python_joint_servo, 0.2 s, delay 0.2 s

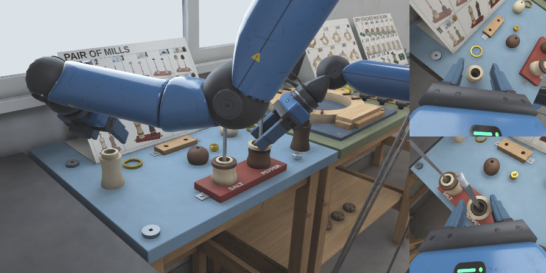R joints -29 -18 113 18 -53 154, 394 21 75, 46 54 -70, 76 -65 0, 55. L joints 29 20 76 45 -94 95, 578 315 112, 35 -61 -71, -87 -49 -1, 60. Torso joints 745. Base. Camera -141 687 422, 68 -63 -38, -67 -74 0
right.servo_j([-0.504, -0.320, 1.979, 0.317, -0.928, 2.685])
right.gripper.move(0.055)
left.servo_j([0.513, 0.357, 1.328, 0.788, -1.646, 1.650])
left.gripper.move(0.060)
torso.move(0.745)
base.move(0.000, 0.000, 0.000)

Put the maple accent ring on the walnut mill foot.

right.servo_j([-0.503, -0.319, 1.947, 0.325, -0.899, 2.672])
right.gripper.move(0.045)
left.servo_j([0.513, 0.358, 1.326, 0.788, -1.646, 1.649])
